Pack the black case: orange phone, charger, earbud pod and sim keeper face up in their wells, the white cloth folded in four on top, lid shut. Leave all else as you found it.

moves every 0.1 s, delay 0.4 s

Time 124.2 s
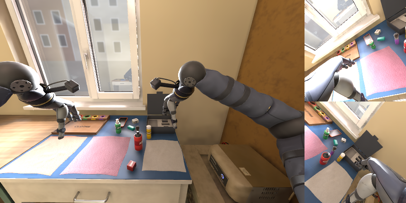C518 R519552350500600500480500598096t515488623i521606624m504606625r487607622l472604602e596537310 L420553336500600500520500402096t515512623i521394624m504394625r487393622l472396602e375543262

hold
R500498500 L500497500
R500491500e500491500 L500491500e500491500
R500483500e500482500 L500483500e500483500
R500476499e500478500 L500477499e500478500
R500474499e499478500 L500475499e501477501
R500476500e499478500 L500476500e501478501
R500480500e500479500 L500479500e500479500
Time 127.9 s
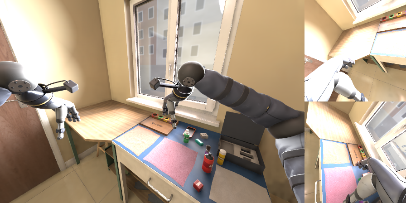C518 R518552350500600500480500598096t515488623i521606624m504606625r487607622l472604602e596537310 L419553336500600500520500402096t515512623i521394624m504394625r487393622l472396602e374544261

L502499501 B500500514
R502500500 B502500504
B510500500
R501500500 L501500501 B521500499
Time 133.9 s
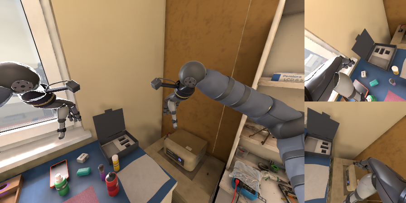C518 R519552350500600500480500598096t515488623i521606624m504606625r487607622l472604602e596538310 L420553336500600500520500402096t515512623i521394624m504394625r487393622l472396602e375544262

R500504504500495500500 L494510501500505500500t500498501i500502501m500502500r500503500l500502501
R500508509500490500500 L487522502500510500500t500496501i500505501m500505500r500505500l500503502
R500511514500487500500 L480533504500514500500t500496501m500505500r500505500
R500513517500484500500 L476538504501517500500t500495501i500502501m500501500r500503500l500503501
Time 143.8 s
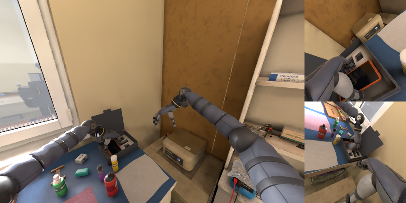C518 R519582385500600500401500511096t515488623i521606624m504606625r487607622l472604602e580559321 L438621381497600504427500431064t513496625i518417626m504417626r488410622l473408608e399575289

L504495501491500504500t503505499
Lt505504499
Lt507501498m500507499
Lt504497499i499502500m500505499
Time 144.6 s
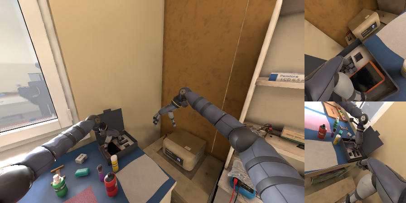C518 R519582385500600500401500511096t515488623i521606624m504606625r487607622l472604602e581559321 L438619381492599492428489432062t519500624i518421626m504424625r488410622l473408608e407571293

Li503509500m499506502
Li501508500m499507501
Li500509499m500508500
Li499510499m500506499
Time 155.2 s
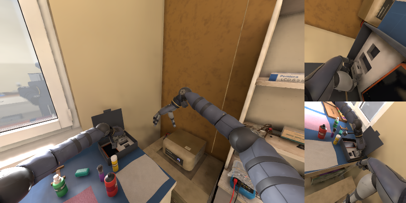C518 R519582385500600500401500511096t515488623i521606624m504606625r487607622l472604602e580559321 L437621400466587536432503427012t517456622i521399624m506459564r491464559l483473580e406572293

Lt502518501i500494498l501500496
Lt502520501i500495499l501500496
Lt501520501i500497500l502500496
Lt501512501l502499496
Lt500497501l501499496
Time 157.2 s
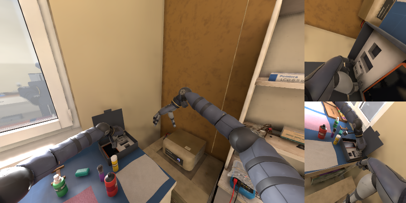C518 R519582385500600500401500511096t515488623i521606624m504606625r487607622l472604602e580559321 L437620400465587536432503427029t519470624i521392623m506459564r490462558l481468562e406572293

L479479464495509496500t491498500i500501501l500498498e463492476
L476488457494510496500t493499499i500502501l500498498e461496471
L475493454494510496500i500501501l500498498
L474493454494509497500
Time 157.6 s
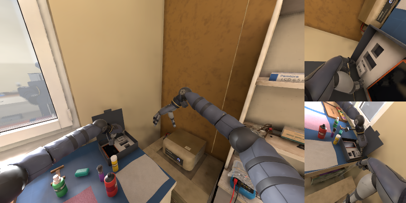C519 R519582385500600500401500511096t515488623i521606624m504606625r487607622l472604602e580558321 L435613396469589535428502431028t523469624i521392623m506459564r490462558l479465557e399567289

L474495453493509497500i500499500
L474495453493509497500
L474496454494509496500
L474496454493510496500
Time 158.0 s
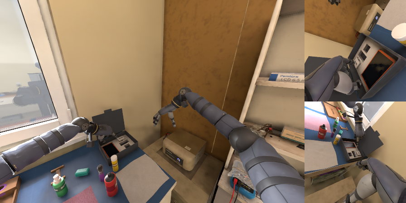C518 R519582385500600500401500511096t515488623i521606624m504606625r487607622l472604602e580558321 L425608377479592532419501442026t515467623i521393624m506459564r490462558l479463555e382566275

L476503457492511497500e484500471
L480514463491513497500e490502480
L486522475492512497500
L492525489493509497500
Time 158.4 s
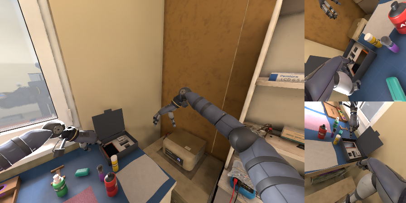C518 R519582385500600500401500511096t515488623i521606624m504606625r487607622l472604602e580559321 L415606360486595527413501451026t514467623i521393624m506459564r490462558l479462554e374567264

L497519497495506499500
L500509499
hold
hold
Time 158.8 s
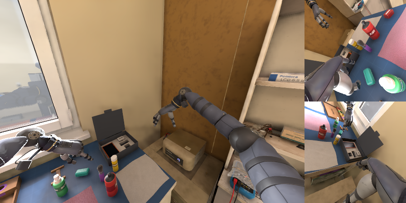C518 R519582385500600500401500511096t515488623i521606624m504606625r487607622l472604602e581559321 L407612343495598517405500469026t515467623i522393624m506459564r490462558l479462554e369570255

L500501500
L500509501
L500518500500501500500
L500520500
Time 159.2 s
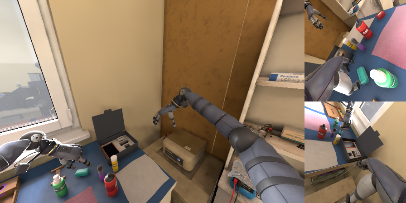C518 R519582385500600500401500511096t515488623i521606624m504606625r487607622l472604602e580559321 L406616343496599514404500473026t515467623i522393624m506459564r490462558l479462554e370571256

L499516500
L500512500t502500501
R500501501 Lt506501501
Lt508501502
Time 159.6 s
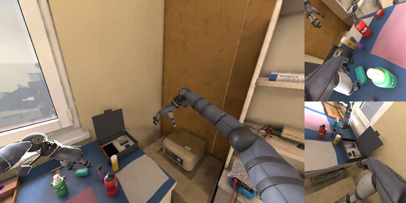C518 R519582385500600500401500511096t515488623i521606624m504606625r487607622l472604602e580559321 L406620343496599514404500473026t515467623i522393624m506459564r490462558l479462554e370572256

Lt508501501
L501510500t508501501
L501503499
L501495499t508501501
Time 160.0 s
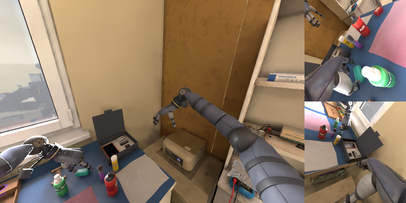C518 R519582385500600500401500511096t515488623i521606624m504606625r487607622l472604602e580559322 L406622344495599515404500473026t515467622i522393624m506459564r490462558l479462554e370573257

L500494499t508501501
R499499500 Lt503499500
Lt494498500
R500500500 Lt491498500
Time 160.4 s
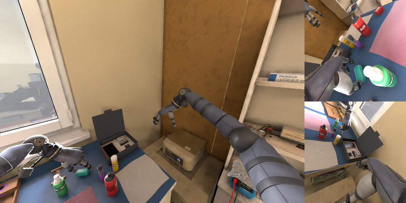C518 R519582385500600500401500511096t515488623i521606624m504606625r487607622l472604602e581559321 L406621344495599514404499473026t518467623i522393624m506459564r490462558l479462554e370573257

hold
Lt496499500
Lt498517501
Lt499519501
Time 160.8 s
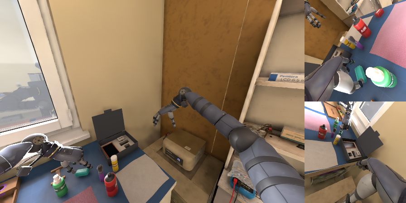C518 R519582385500600500401500511096t515488623i521606624m504606625r487607622l472604602e580558321 L406619343496599514404500473026t523467624i522393624m506459564r490462558l479462554e370573256

hold
hold
hold
hold
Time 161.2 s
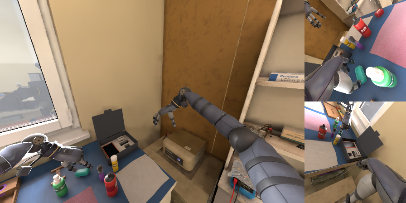C518 R519582385500600500401500511096t515488623i521606624m504606625r487607622l472604602e580559321 L406619343496599514404500473028t515469624i522393624m506459564r490462558l479462554e370573256

hold
hold
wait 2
L500505500
L500510500
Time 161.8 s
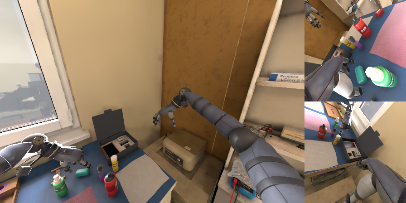C518 R519582385500600500401500511096t515488623i521606624m504606625r487607622l472604602e580559321 L406619343496599514404500473044t515485625i522393624m506459564r490462558l479462554e370573256

L500511500e500501500
L500509500
L500505500
hold
L500500500
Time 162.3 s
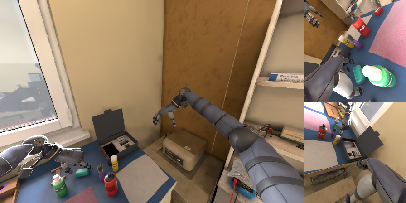C518 R519582385500600500401500511096t515488623i521606624m504606625r487607622l472604602e580559321 L406622343496599514404500473044t515485625i522393624m506459564r490462558l479462554e370574256

hold
Lt500499500i500504501
Lt500485500i500503501
Li500503501
Li500503501
Li500502500
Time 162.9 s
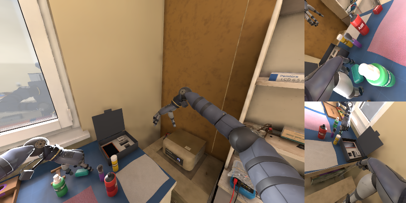C518 R519582385500600500401500511096t515488623i521606624m504606625r487607622l472604602e580558321 L406624343496599514404500473043t515485625i521394624m506459564r490462558l479462554e370574256

Lt500496499i500501500
hold
Lt502497499i499502500
hold
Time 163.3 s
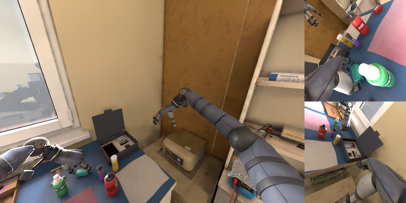C518 R519582385500600500401500511096t515488623i521606624m504606625r487607622l472604602e580558321 L406624343496599514404500473028t515472625i521397625m506459564r490462558l479462554e370574256

Lt503499499
Lt502498499
hold
hold
